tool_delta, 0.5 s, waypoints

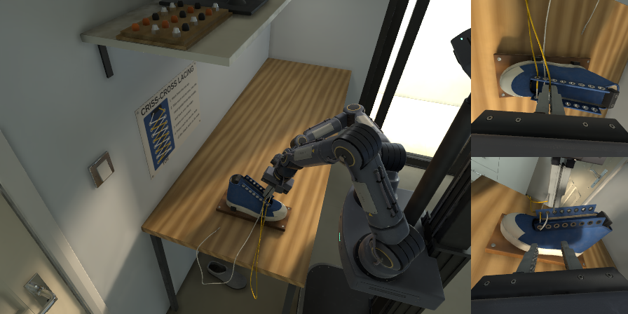R 161 942 928, -57 41 -71, -77 -56 30, 42. L 129 904 832, -34 93 13, -87 -36 33, 3. Base. Camera 1047, 0 65 76, 100 0 0

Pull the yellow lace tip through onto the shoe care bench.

R500500500 L489501505500500500501 B500500500
